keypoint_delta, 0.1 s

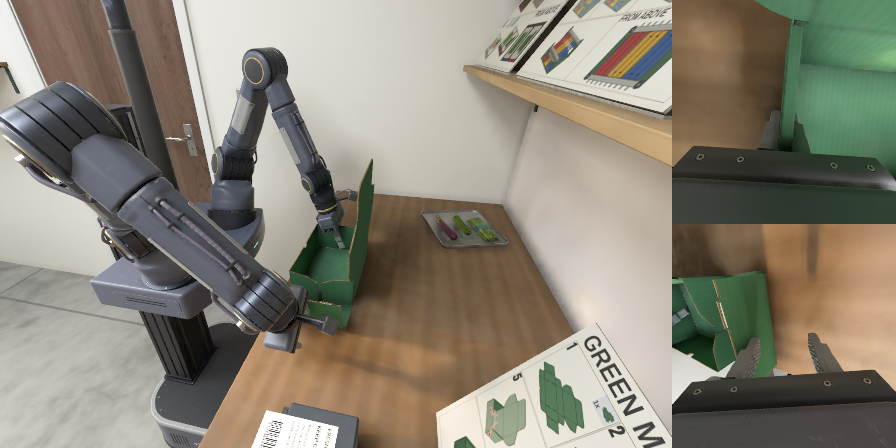R -77 502 446, 13 84 52, -20 54 -82, 60. L 19 537 815, 35 93 -8, -23 0 -97, 9. Base. Camera 1381, 0 50 87, 100 0 0

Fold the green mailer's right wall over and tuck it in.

R507476525504483515504498514 L499505500506497503504497494 B500500500
